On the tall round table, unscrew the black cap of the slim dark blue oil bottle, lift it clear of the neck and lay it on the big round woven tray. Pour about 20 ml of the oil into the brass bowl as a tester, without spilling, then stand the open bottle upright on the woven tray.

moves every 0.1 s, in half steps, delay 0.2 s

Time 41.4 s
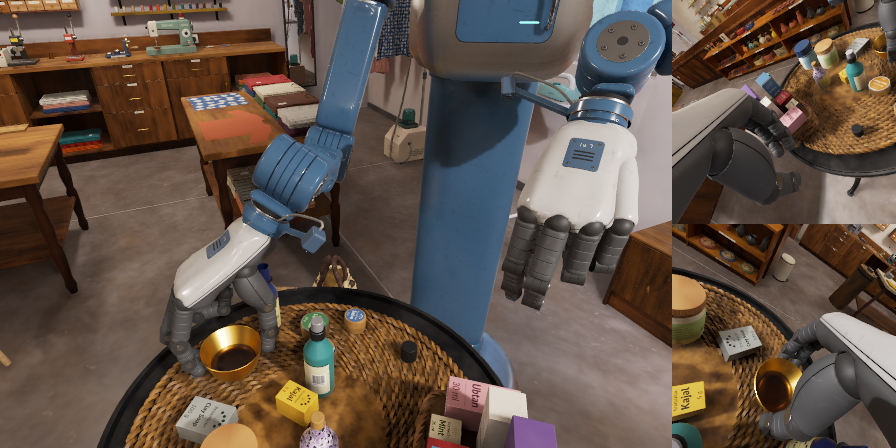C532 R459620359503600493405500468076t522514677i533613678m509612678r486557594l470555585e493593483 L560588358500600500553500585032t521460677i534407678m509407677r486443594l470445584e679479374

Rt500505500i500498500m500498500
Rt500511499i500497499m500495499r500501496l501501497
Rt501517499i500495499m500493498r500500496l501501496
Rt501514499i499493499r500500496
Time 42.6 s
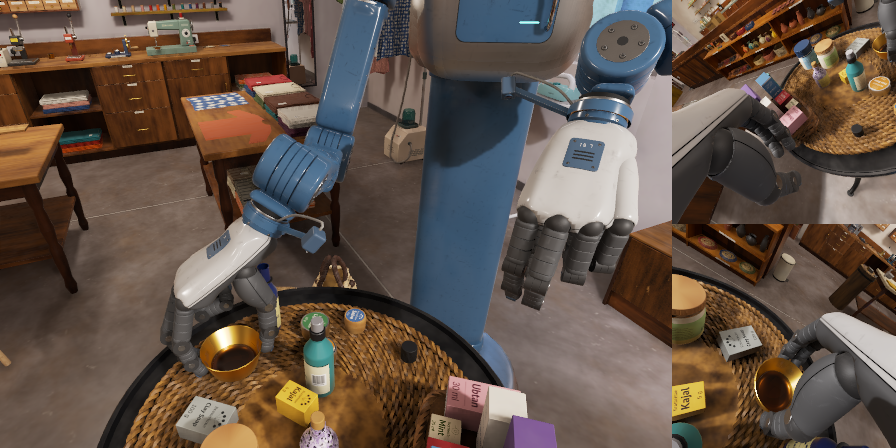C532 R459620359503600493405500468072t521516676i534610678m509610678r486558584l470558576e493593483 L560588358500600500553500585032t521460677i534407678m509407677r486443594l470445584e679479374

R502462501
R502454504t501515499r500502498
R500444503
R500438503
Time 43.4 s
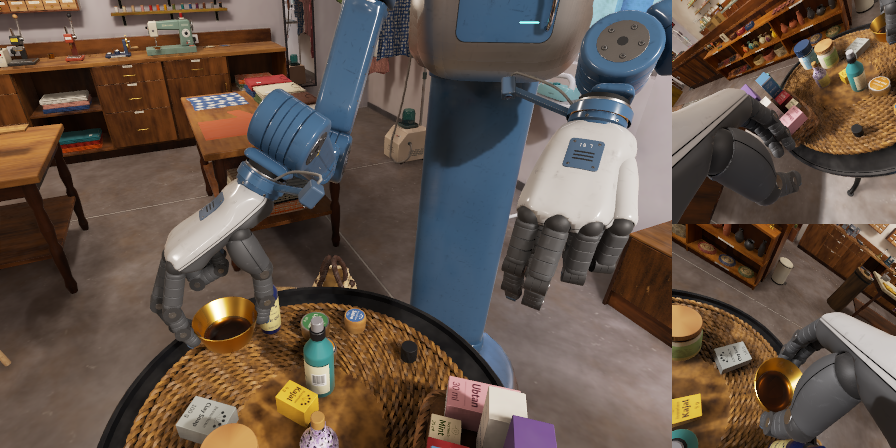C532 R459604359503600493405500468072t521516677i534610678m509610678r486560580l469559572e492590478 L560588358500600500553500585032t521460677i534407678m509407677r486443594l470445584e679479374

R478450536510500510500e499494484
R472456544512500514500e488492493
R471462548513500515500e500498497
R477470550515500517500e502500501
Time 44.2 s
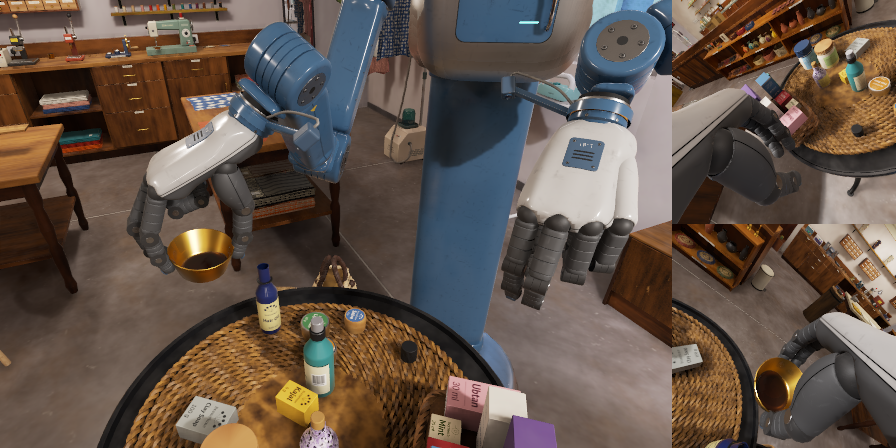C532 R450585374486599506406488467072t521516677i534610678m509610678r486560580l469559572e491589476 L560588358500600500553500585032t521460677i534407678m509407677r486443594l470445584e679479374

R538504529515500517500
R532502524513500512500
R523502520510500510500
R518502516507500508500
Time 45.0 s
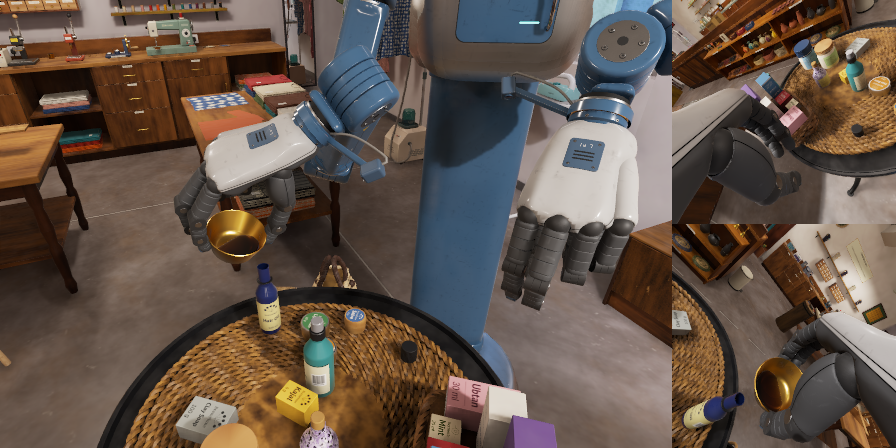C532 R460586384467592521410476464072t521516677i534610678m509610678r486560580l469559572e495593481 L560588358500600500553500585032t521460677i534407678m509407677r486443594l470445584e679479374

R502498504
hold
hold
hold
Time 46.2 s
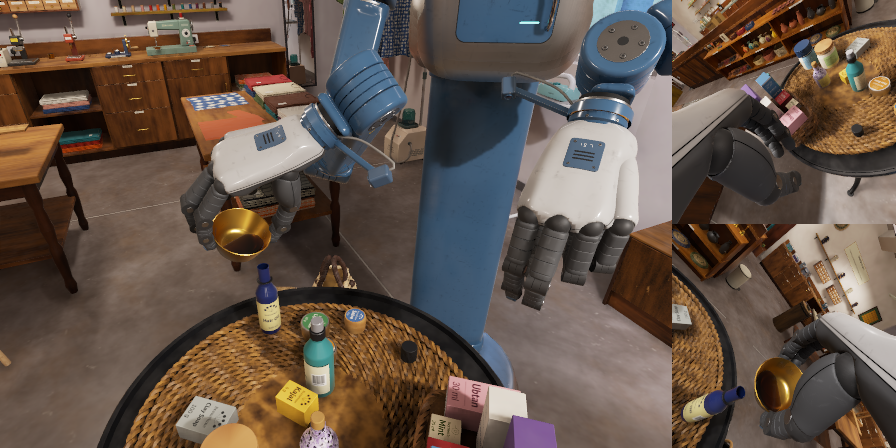C532 R462586385465591523411474463072t521516677i534610678m509610678r486560580l469559572e495593481 L560588358500600500553500585032t521460677i534407678m509407677r486443594l470445584e679479374

R503502500504500505500
R503500500504500505500e510500490
R503500500504500505500
R503500500504500505500
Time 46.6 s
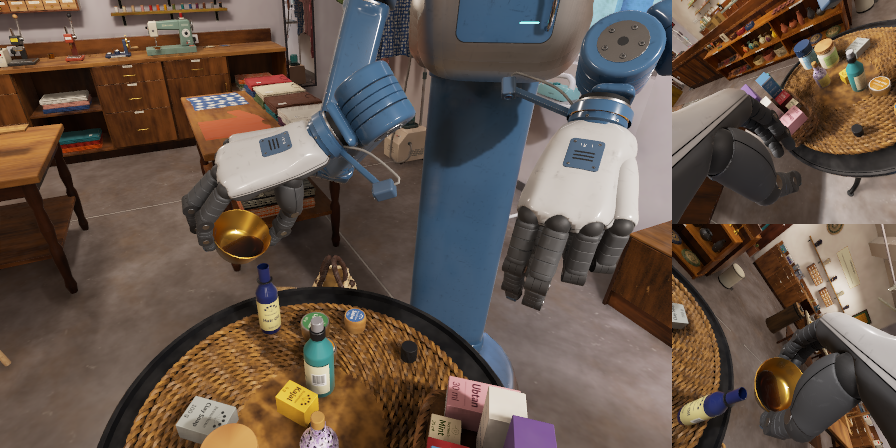C532 R462587385461588526411471464072t521516677i534610678m509610678r486560580l469559572e495592480 L560588357500600500553500585032t521460677i534407678m509407677r486443594l470445584e679479374

R504500501504500505500
R503500502504500505500
R502500501504500505500
R502500501504500505500
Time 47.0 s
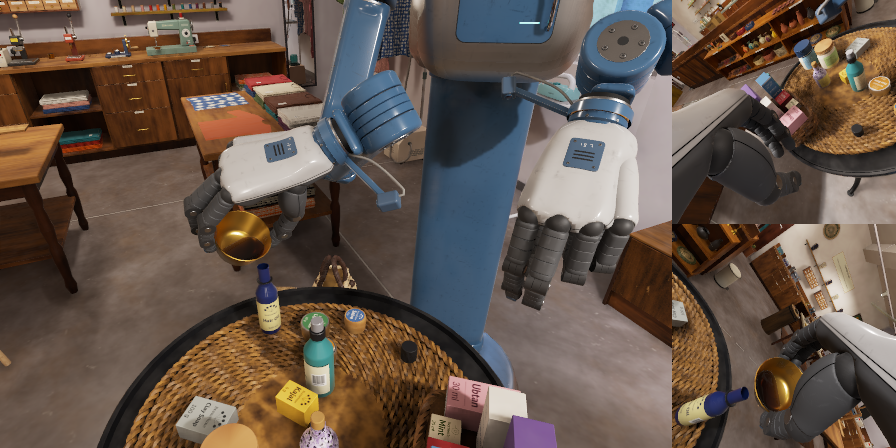C532 R462587384457586528413469463072t521516677i534610678m509610678r486560580l469559572e496592479 L560588358500600500553500585032t521460677i534407678m509407677r486443594l470445584e679479374

Rt502515499r500501499
hold
hold
hold
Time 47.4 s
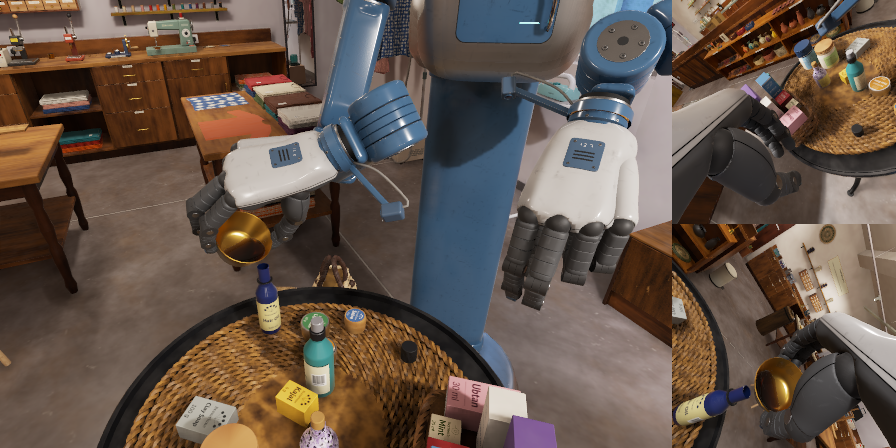C532 R462588384455584530414467462072t522516677i534610678m509610678r486560580l469559572e496592479 L560588358500600500553500585032t521460677i534407678m509407677r486443594l470445584e679479374

hold
hold
hold
hold
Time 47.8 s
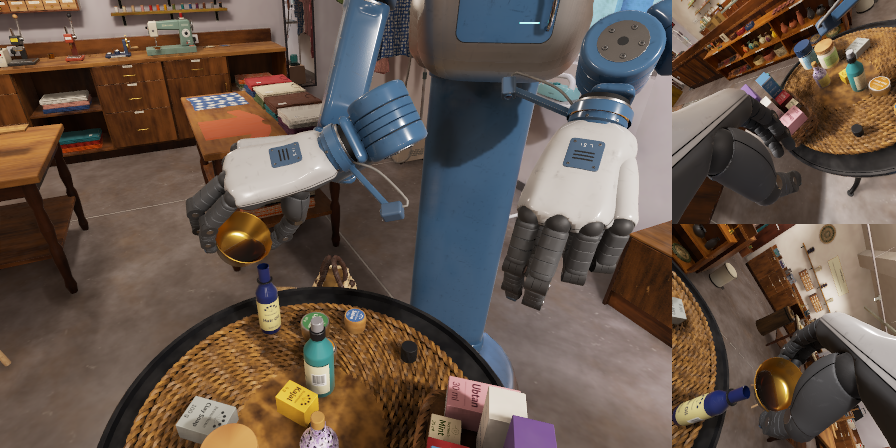C532 R462588384455584530414467462072t522516677i534610678m509610678r486561579l469559572e496592479 L560588358500600500553500585032t521460677i534407678m509407677r486443594l470445584e679479374

hold
hold
hold
hold
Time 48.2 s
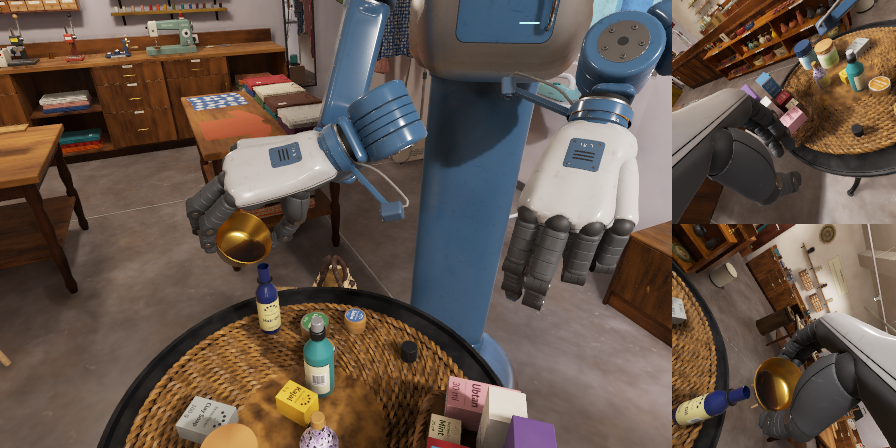C532 R462588384455584530414467462072t522516677i534610678m509610678r486561579l469559572e496592479 L560588358500600500553500585032t521460677i534407678m509407677r486443594l470445584e679479374

R502496501502500501500e510500490
R502498501503500502500e510498490
R500498503505500504500e507498490
R500498503505500504500t500515499
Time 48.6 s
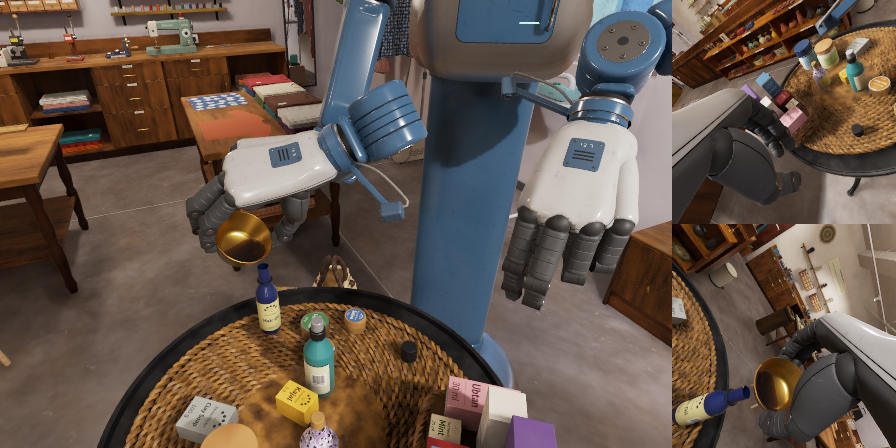C532 R462588384454584530414467462072t523516677i534610678m509610678r486561579l469559572e496592479 L560588358500600500553500585032t521460677i534407678m509407677r486443594l470445584e679479374

R503498502505500504500
hold
R500496503502498501500
hold
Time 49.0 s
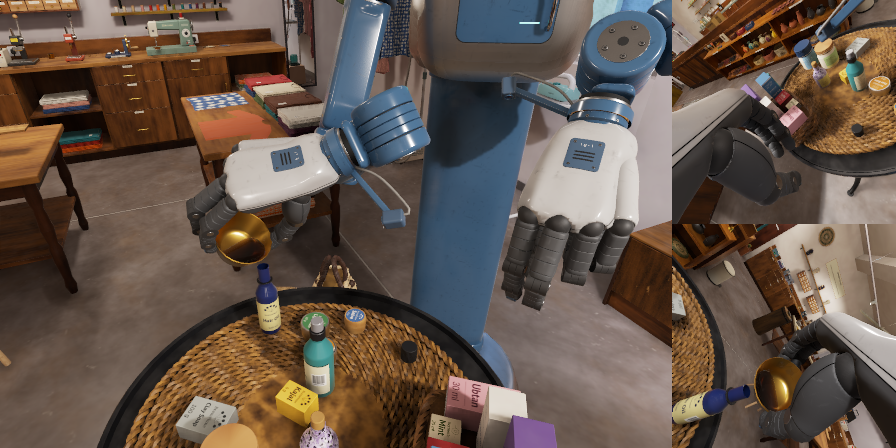C532 R462588385452581534414466461072t522516677i534610678m509610678r486561579l469559572e497592478 L560588358500600500553500585032t521460677i534407678m509407677r486443594l470445584e679479374

R500498503500500500500
hold
hold
hold
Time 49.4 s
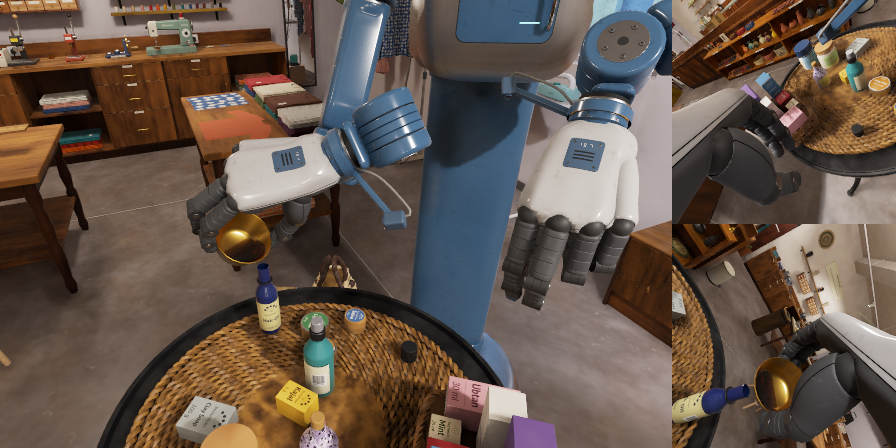C532 R462588385452581534415466460072t522516677i534610678m509610678r486561579l469559572e497592478 L560588358500600500553500585032t521460677i534407678m509407677r486443594l470445584e679479374

hold
hold
R500498503500500503500
R500498503502500504500
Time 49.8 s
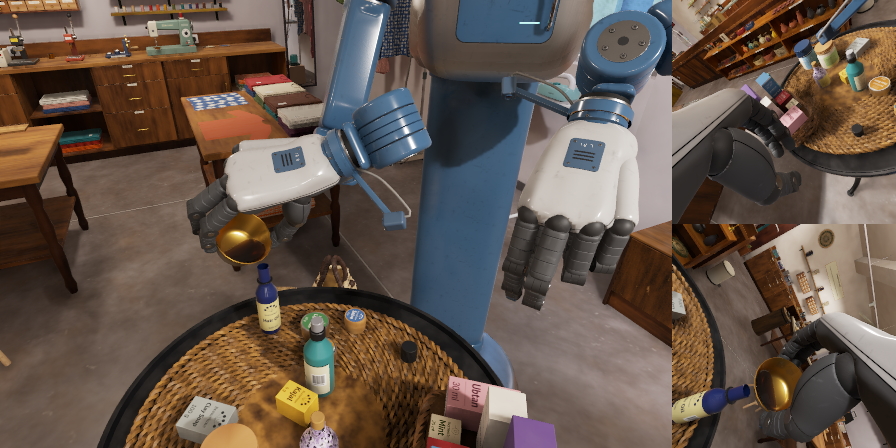C532 R462588385452581534415466460072t522516677i534610678m509610678r486561579l469559572e497592478 L560588358500600500553500585032t521460677i534407678m509407677r486443594l470445584e679479374

R503498502502500504500
hold
Rt499515499
hold
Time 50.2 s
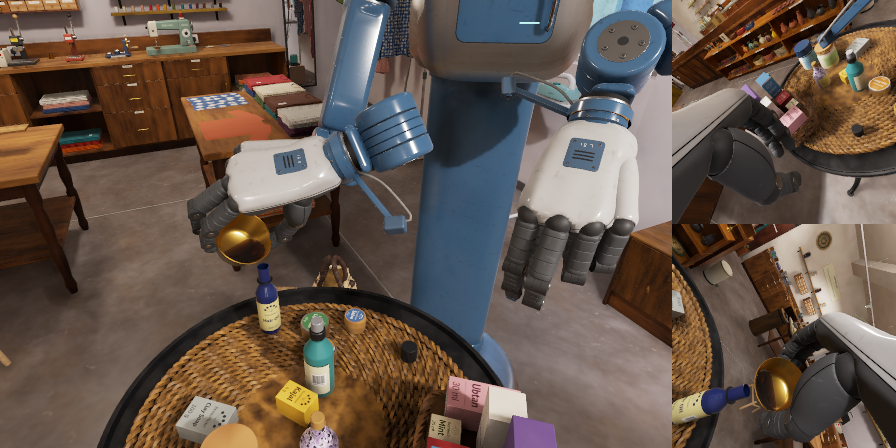C532 R462588385450579535416465460072t522516677i534610678m509610678r486561579l469559572e496592478 L560588358500600500553500585032t521460677i534407678m509407677r486443594l470445584e679479374

hold
R499496502502498501500
R499494502503498502500
hold
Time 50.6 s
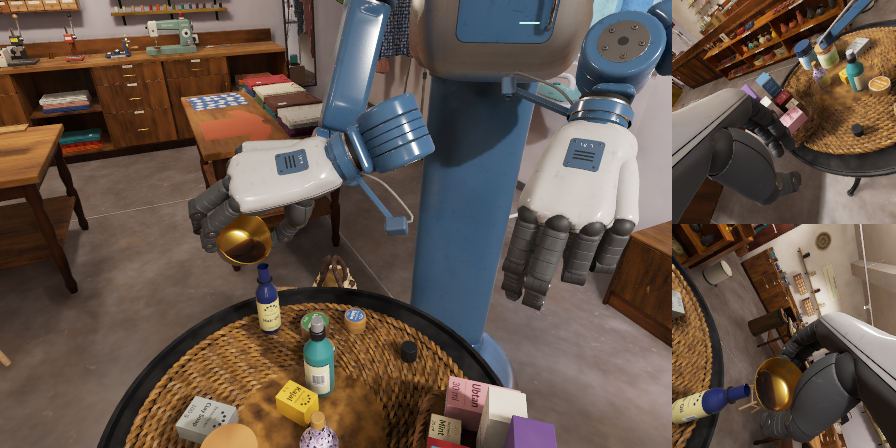C532 R462588385450579535416464460072t521516677i534609678m509610678r486561579l469559572e496592478 L560588358500600500553500585032t521460677i534407678m509407677r486443594l470445584e679479374

hold
hold
hold
hold
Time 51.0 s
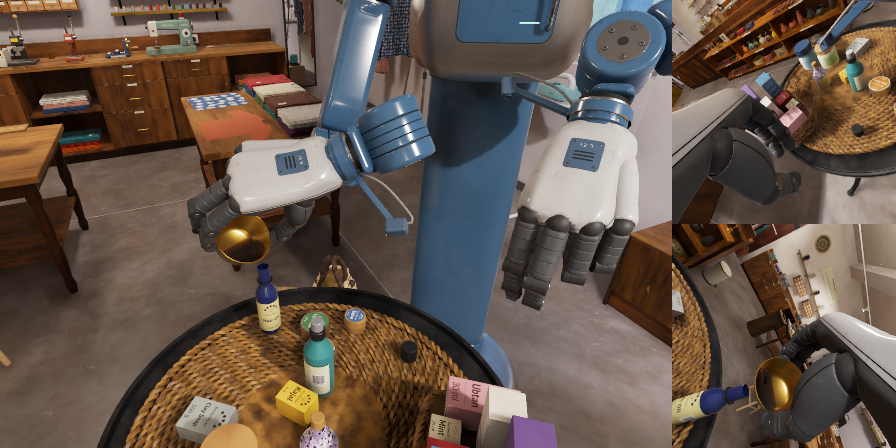C532 R462587384449578536416464459072t521516677i534609678m509610678r486561579l469559572e496592478 L560588358500600500553500585032t521460677i534407678m509407677r486443594l470445584e679479374

hold
R503498502500502503500
R504498501501502506500e512500491
hold
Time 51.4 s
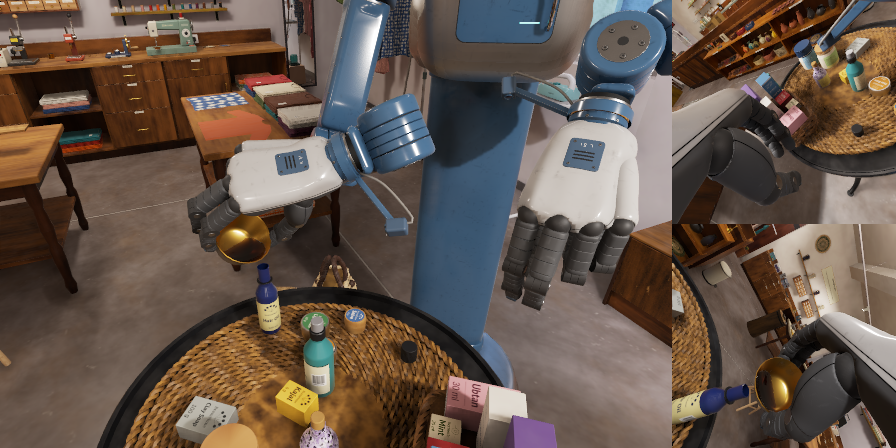C532 R462587385449578536416464459072t521516677i534609678m509610678r486561579l469559572e496592478 L560588358500600500553500585032t521460677i534407678m509407677r486443594l470445584e679479374

hold
hold
hold
hold
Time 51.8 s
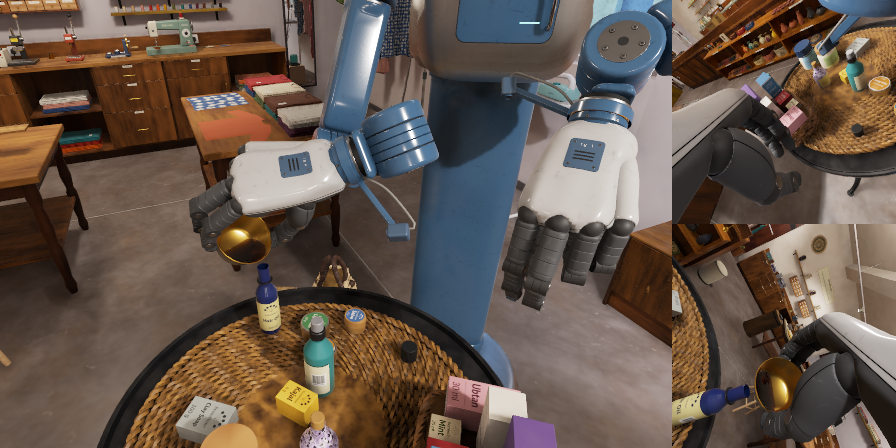C532 R462587384447577536417462459072t521516677i534609678m509610678r486561579l469559572e497592477 L560588357500600500553500585032t521460677i534407678m509407677r486443594l470445584e679479374

Rt502515499i498491499
hold
R502496501
R502496501500500503500
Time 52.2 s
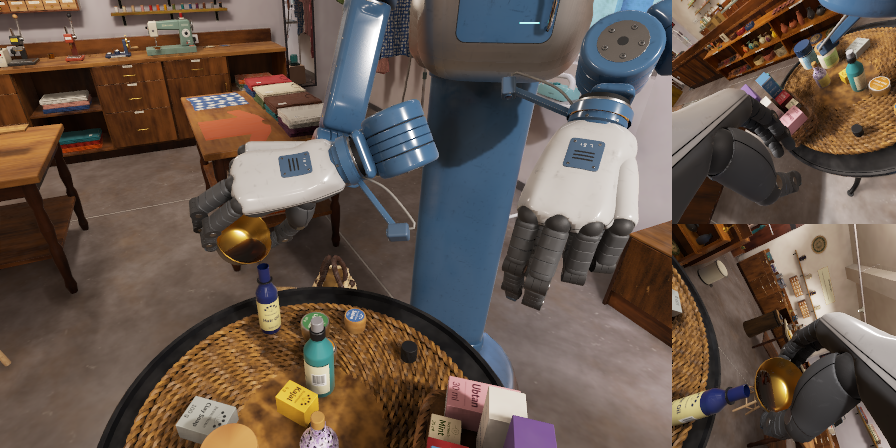C532 R462587384447577536417462459072t521516677i534609678m509610678r486561579l469559572e497592477 L560588358500600500553500585032t521460677i534407678m509407677r486443594l470445584e679479374

R502496501502500504500
R502496501
hold
hold
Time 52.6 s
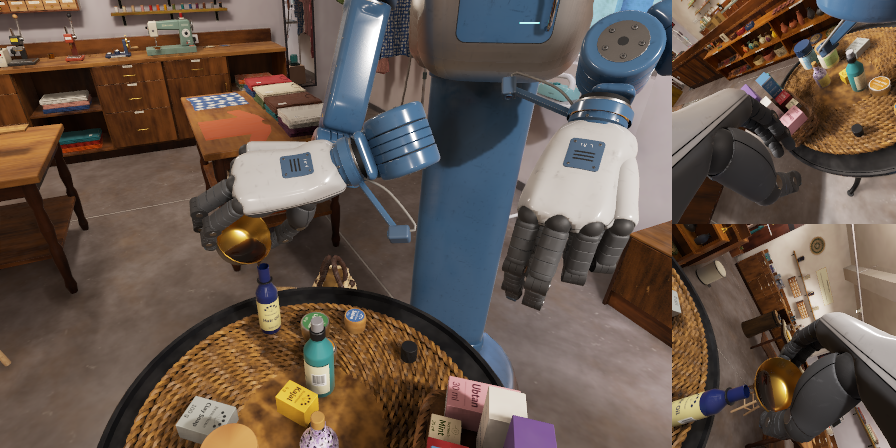C532 R462587384446576537417461459072t522516677i533610678m509610678r486561579l469559572e497592477 L560588358500600500553500585032t521460677i534407678m509407677r486443594l470445584e679479374

hold
Rt500515499m501493498
hold
hold
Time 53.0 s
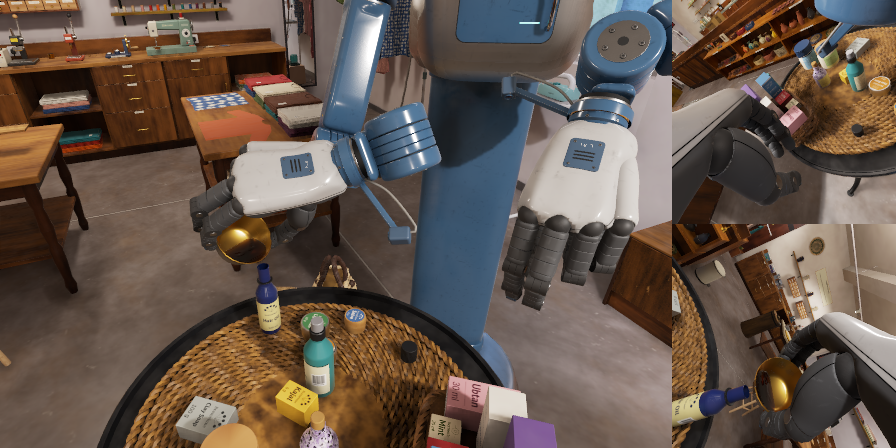C532 R462587384446576537418461459072t522516677i533610678m509610678r486561579l469559572e497592477 L560588358500600500553500585032t521460677i534407678m509407677r486443594l470445584e679479374

R500498503498500499500
R497500508491500488500
R494502511485500481500
R496500509487500485500
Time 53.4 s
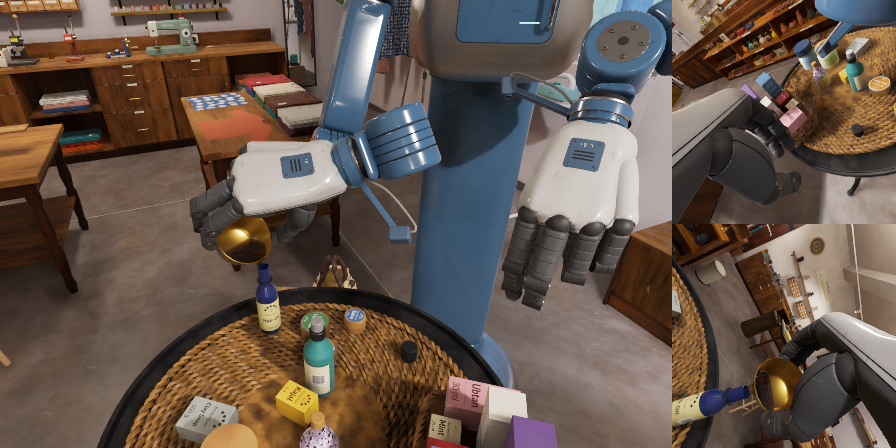C532 R462587384446576537417461459072t522516677i533609678m509610678r486561579l469559572e497592477 L560588358500600500553500585032t521460677i534407678m509407677r486443594l470445584e679479374

hold
hold
hold
hold
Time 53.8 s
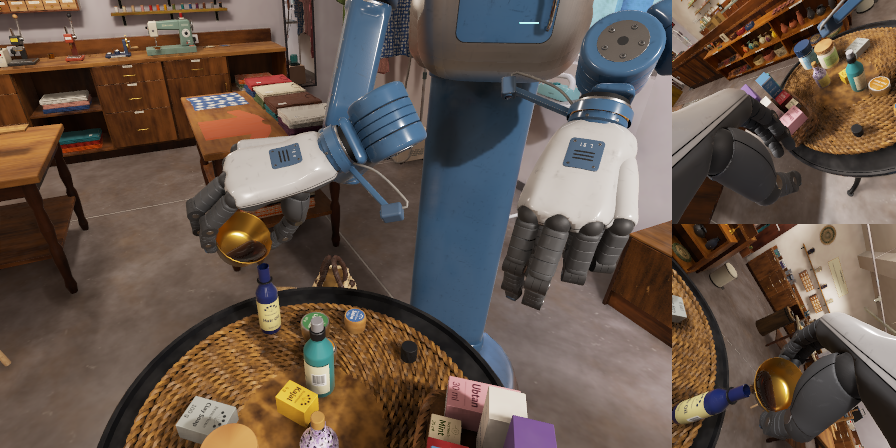C532 R462588385454584530414467462072t522516677i533609678m509610678r486561579l469559572e499593479 L560588358500600500553500585032t521460677i534407678m509407677r486443594l470445584e679479374

hold
hold
hold
hold
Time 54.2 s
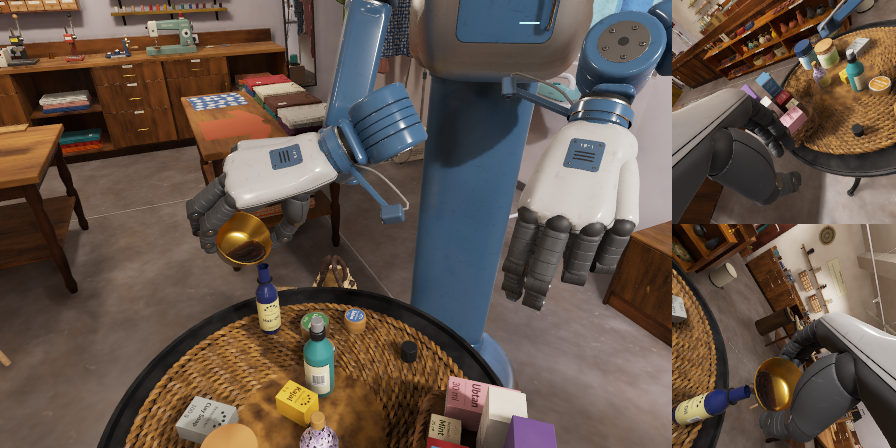C532 R462588385454583531414466462072t522516677i533609678m509610678r486561579l469559572e499593479 L560588357500600500553500585032t521460677i534407678m509407677r486443594l470445584e679479374

hold
hold
hold
hold
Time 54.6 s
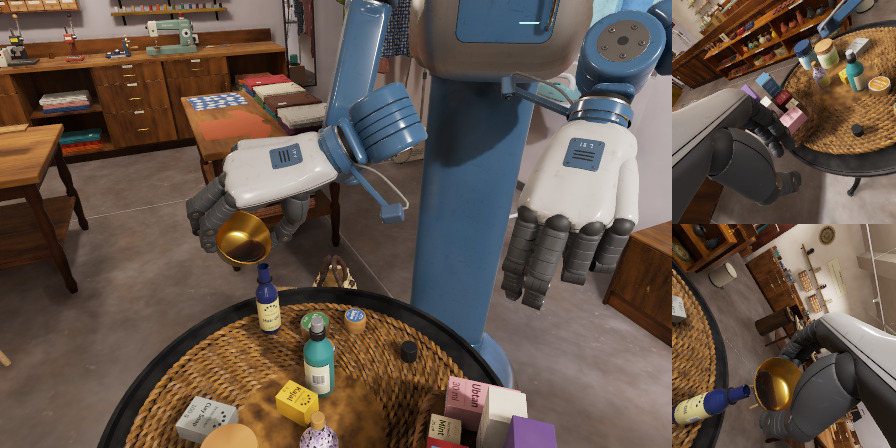C532 R462588385454583531414466462072t522516677i533609678m509610678r486561579l469559572e499593479 L560588358500600500553500585032t521460677i534407678m509407677r486443594l470445584e679479374

R500496503
hold
Rt499515499i500491499
hold
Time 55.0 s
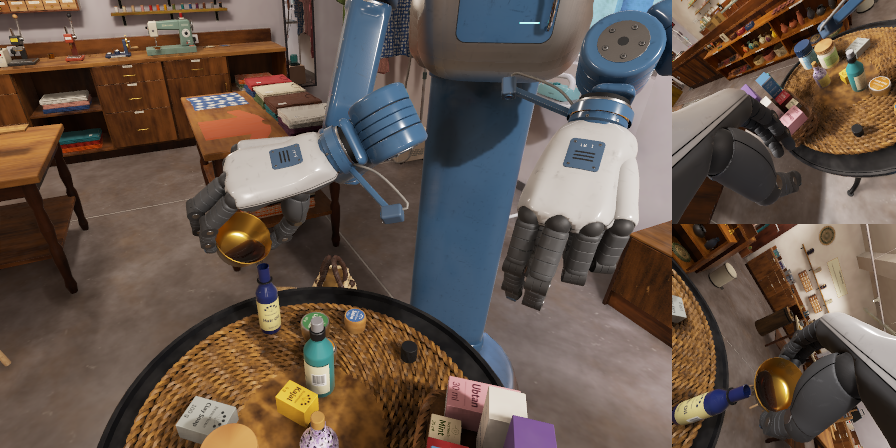C532 R462588385454583531414466462072t522516677i533609678m509610678r486561579l469559572e499593479 L560588357500600500553500585032t521460677i534407678m509407677r486443594l470445584e679479374

hold
hold
hold
hold
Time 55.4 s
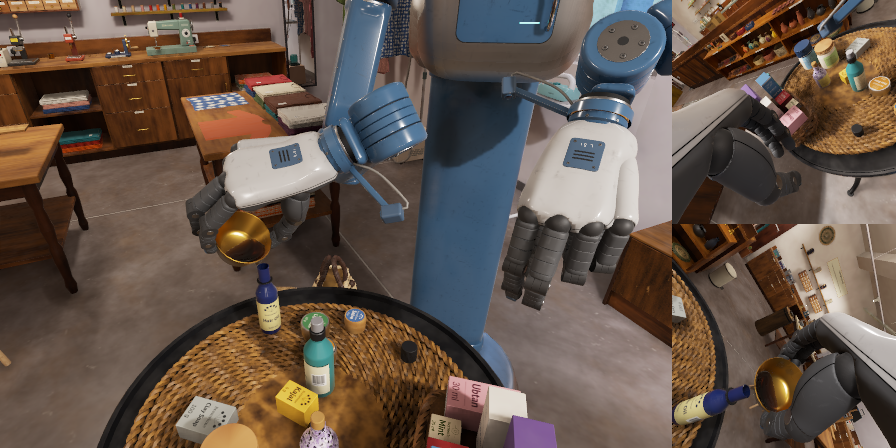C532 R462588385454583531414466462072t521516677i534609678m510610678r486561579l469559572e499593479 L560588358500600500553500585032t521460677i534407678m509407677r486443594l470445584e679479374

hold
hold
Rt502515499
hold
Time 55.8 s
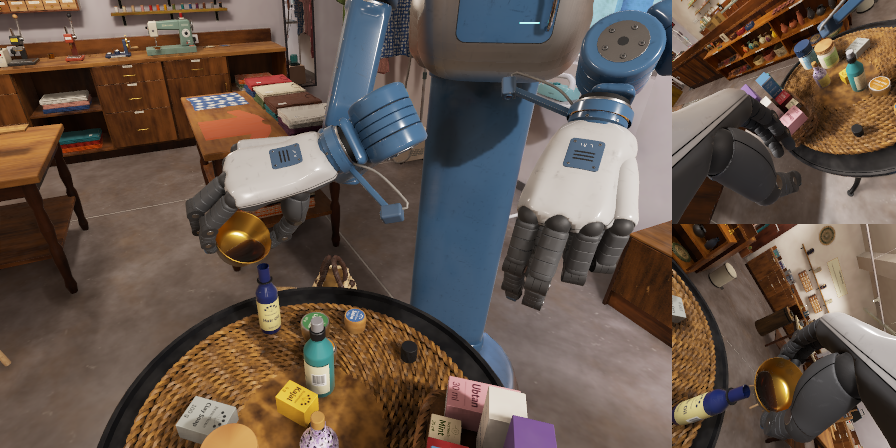C532 R462588385454583531414466462072t521516677i534609678m510610678r486561579l469559572e499593479 L560588358500600500553500585032t521460677i534407678m509407677r486443594l470445584e679479374

hold
R502498501503500502500
R502496501504502505500
R502496501504502505500
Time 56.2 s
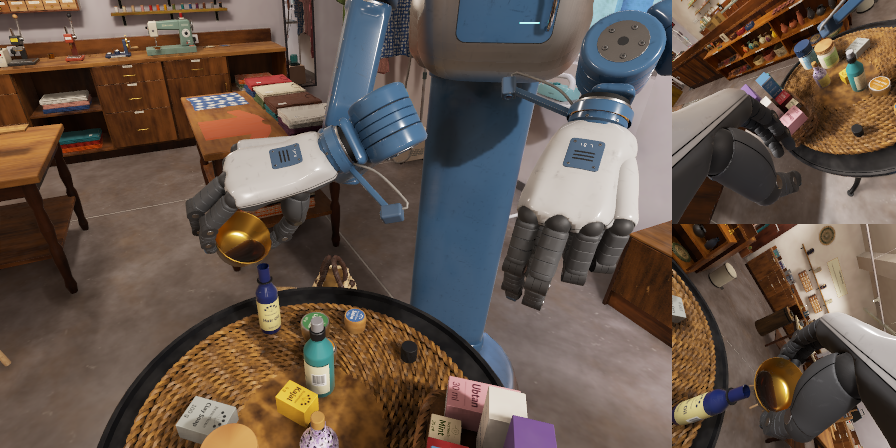C532 R462588385454583531414466462072t522516677i534609678m510610678r486561579l469559572e499593479 L560588358500600500553500585032t521460677i534407678m509407677r486443594l470445584e679479374

R503496502504500505500
R503498502504500505500
R503496502504500505500
R503496502502500504500
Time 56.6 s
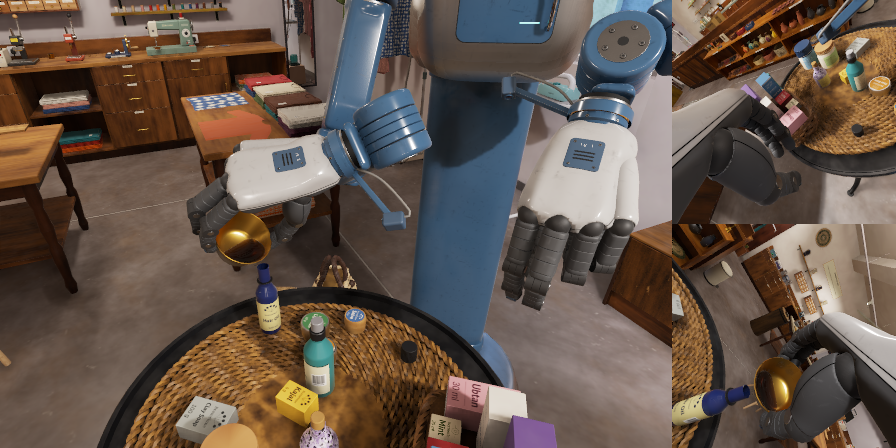C532 R462588385451581533415464461072t522516677i534609678m510610678r486561579l469559572e498593478 L560588357500600500553500585032t521460677i534407678m509407677r486443594l470445584e679479374

R502496501500500503500
R502498501502500501500
hold
hold
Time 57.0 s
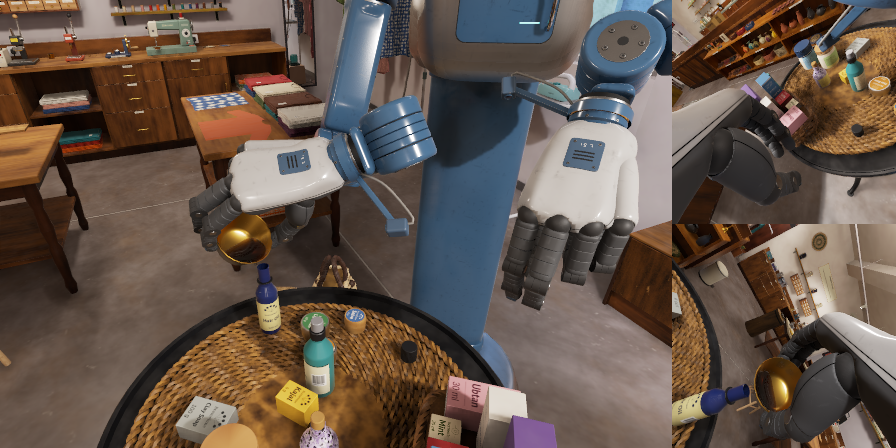C532 R462587385448578535416462461072t522516677i534609678m510610678r486561579l469559572e498592478 L560588358500600500553500585032t521460677i534407678m509407677r486443594l470445584e679479374

R500496503
R500496503500500503500
hold
hold
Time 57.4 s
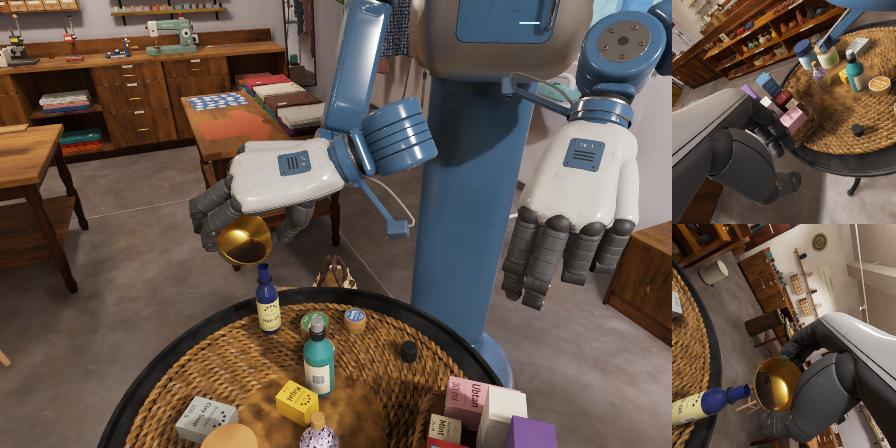C532 R462587385448578535416463460072t522516677i534609678m510610678r486561579l469559572e498592478 L560588358500600500553500585032t521460677i534407678m509407677r486443594l470445584e679479374

hold
hold
hold
hold
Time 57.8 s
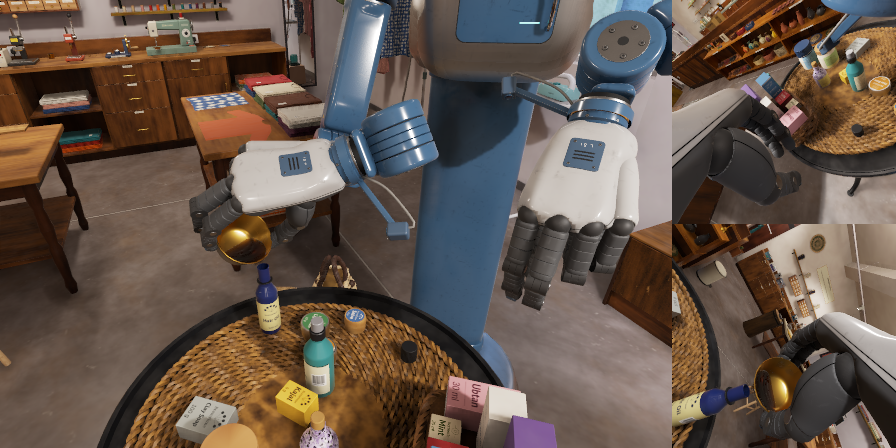C532 R462587385447577535417462460072t522516677i534609678m510610678r486561579l469559572e498592478 L560588358500600500553500585032t521460677i534407678m509407677r486443594l470445584e679479374

R503496502
R503496502502500501500
hold
hold
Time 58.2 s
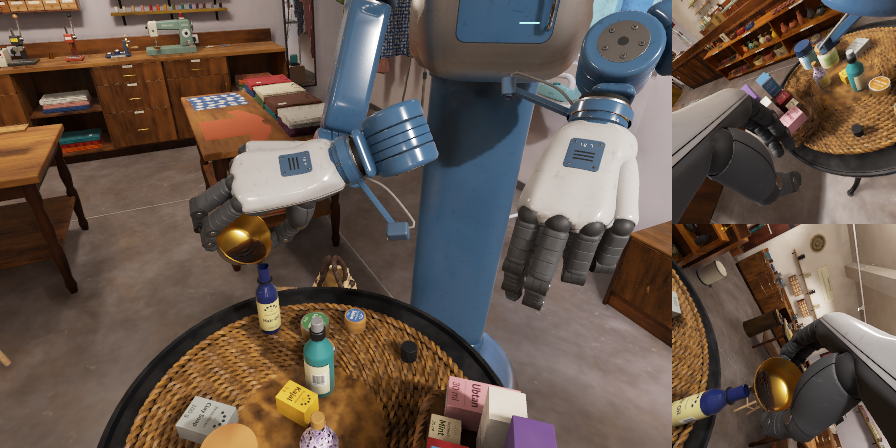C532 R462587385447577536417462460072t522516677i534609678m510610678r486561579l469559572e498592478 L560588358500600500553500585032t521460677i534407678m509407677r486443594l470445584e679479374

hold
hold
Rt502515499i498491499m499493499
hold
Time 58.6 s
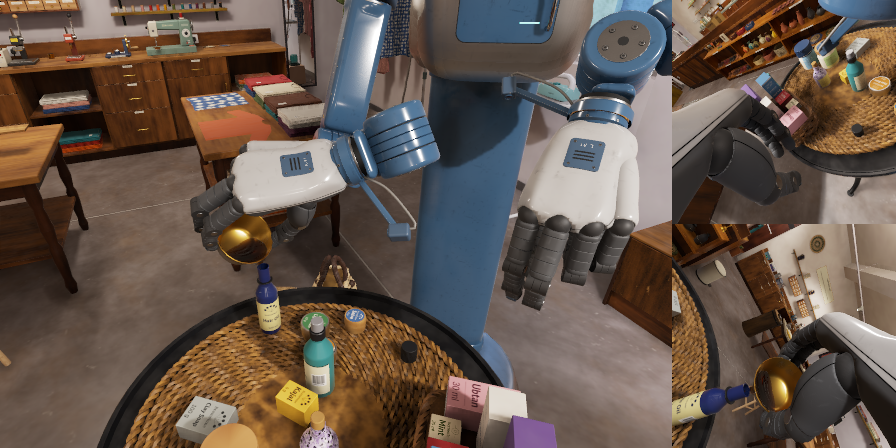C532 R463587385447577536417462460072t522516677i534609678m510610678r486561579l469559572e498592478 L560588358500600500553500585032t521460677i534407678m509407677r486443594l470445584e679479374

hold
hold
R502496501500500503500
hold
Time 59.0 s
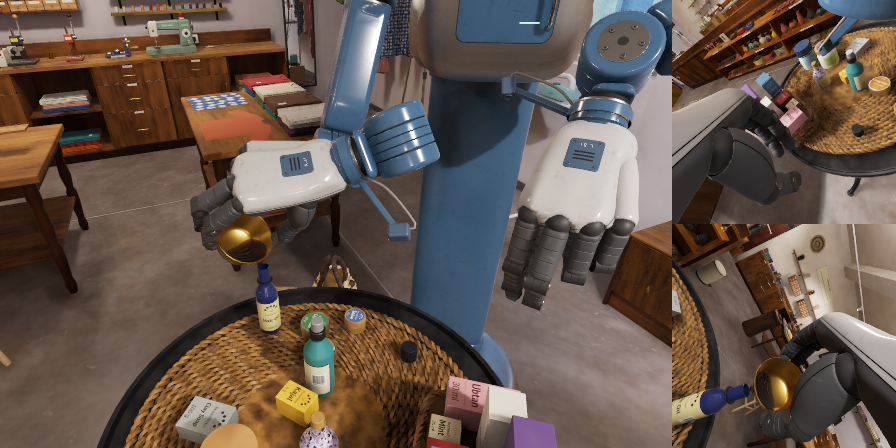C532 R463587385447577536417462460072t523516677i533610678m509610678r486561579l469559572e498592478 L560588358500600500553500585032t521460677i534407678m509407677r486443594l470445584e679479374

hold
hold
hold
hold
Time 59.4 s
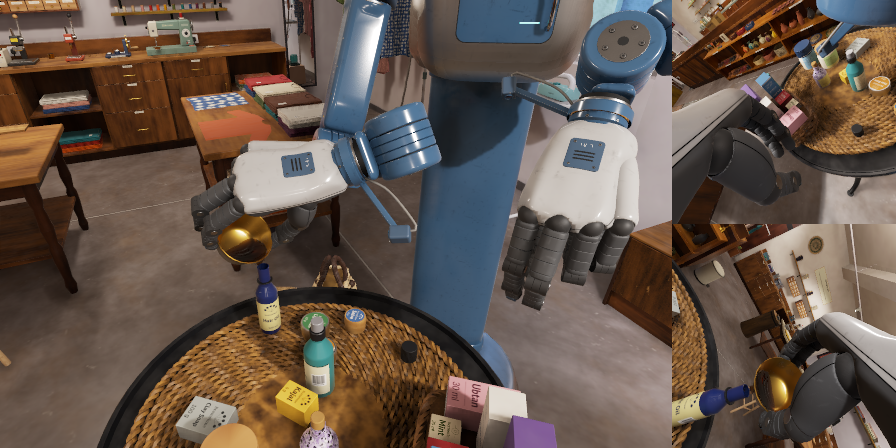C532 R463587384446576536417461460072t523516677i533610678m509610678r486561579l469559572e498592478 L560588358500600500553500585032t521460677i534407678m509407677r486443594l470445584e679479374

R502496504502500501500
Rt500515499
hold
hold
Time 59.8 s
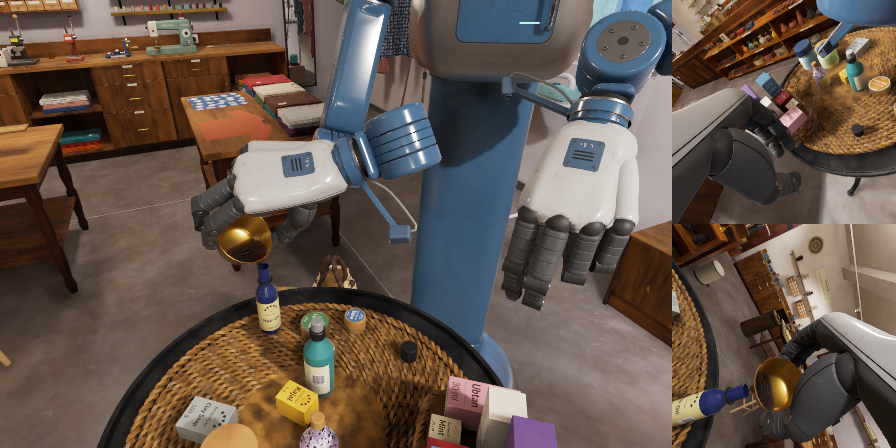C532 R463587385446576537417461460072t523516677i533610678m509610678r486561579l469559572e498592478 L560588358500600500553500585032t521460677i534407678m509407677r486443594l470445584e679479374

hold
hold
hold
hold
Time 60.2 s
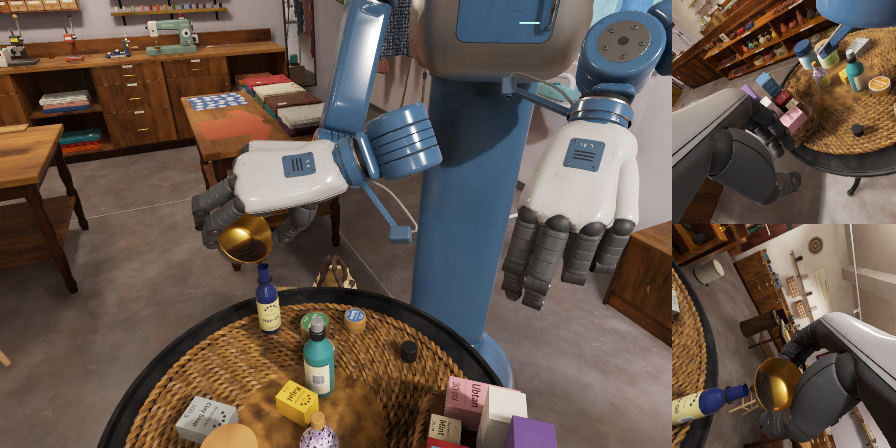C532 R463587385446575537418461459072t523516677i533610678m509610678r486561579l469559572e498592477 L560588358500600500553500585032t521460677i534407678m509407677r486443594l470445584e679479374

R502498501502500501500t499515499
hold
hold
R500496503
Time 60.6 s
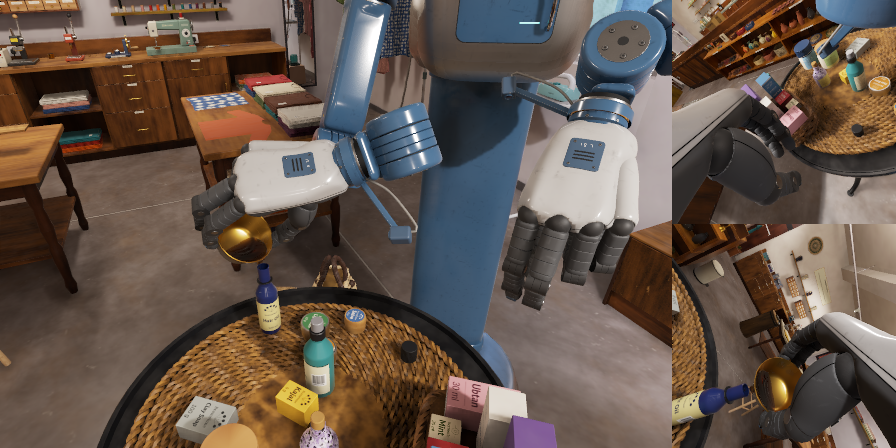C532 R463587385446575537418460459072t522516677i533610678m509610678r486561579l469559572e498592477 L560588358500600500553500585032t521460677i534407678m509407677r486443594l470445584e679479374

hold
hold
hold
hold
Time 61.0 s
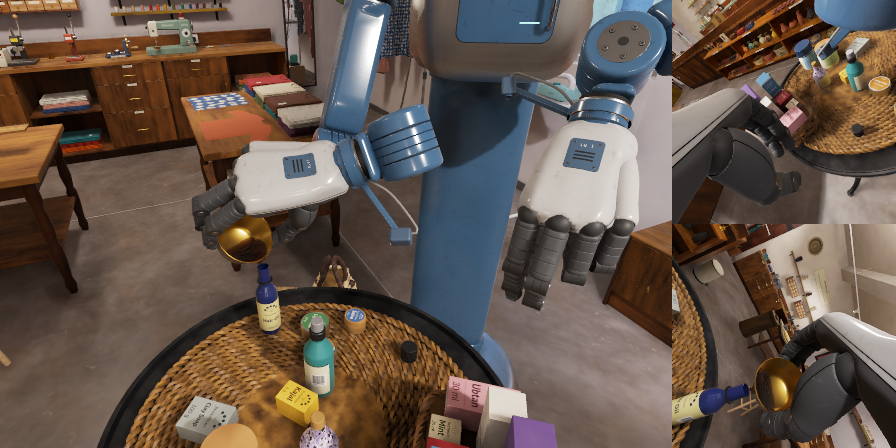C532 R463587385445575538418460459072t521516677i533609678m509610678r486561579l469559572e497592477 L560588358500600500553500585032t521460677i534407678m509407677r486443594l470445584e679479374

hold
R500498503499498502500
hold
hold
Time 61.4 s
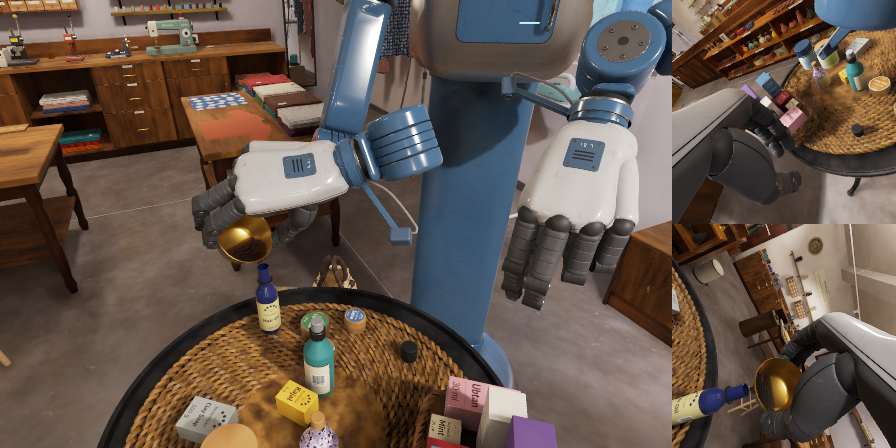C532 R463587385445575537418460459072t521516677i533609678m509610678r486561579l469559572e497592477 L560588358500600500553500585032t521460677i534407678m509407677r486443594l470445584e679479374

R500496503502500501500
hold
hold
hold
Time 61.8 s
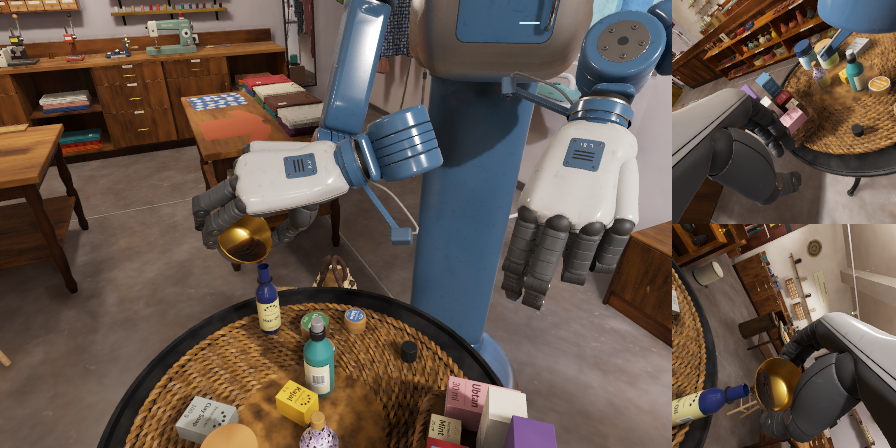C532 R463587385444574537419460458072t521516677i533609678m509610678r486561579l469559572e497592478 L560588358500600500553500585032t521460677i534407678m509407677r486443594l470445584e679479374

hold
hold
hold
R502496501502500501500
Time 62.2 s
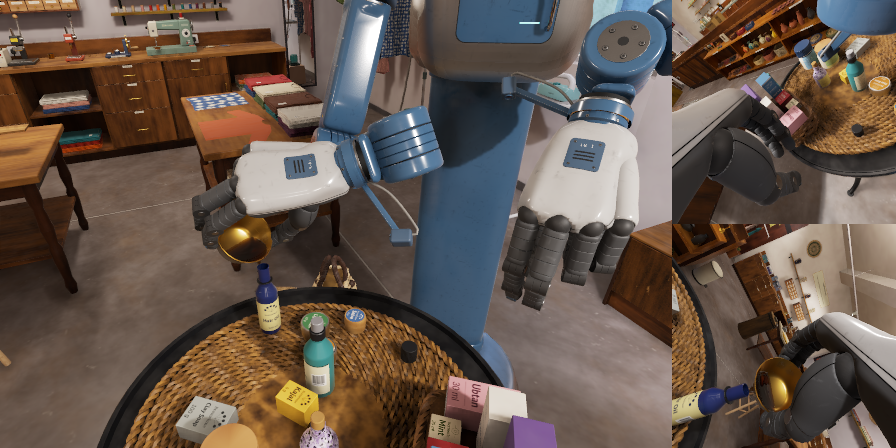C532 R463587385444574537419460458072t521516677i533609678m509610678r486561579l469559572e497592478 L560588357500600500553500585032t521460677i534407678m509407677r486443594l470445584e679479374

hold
hold
hold
R502498504
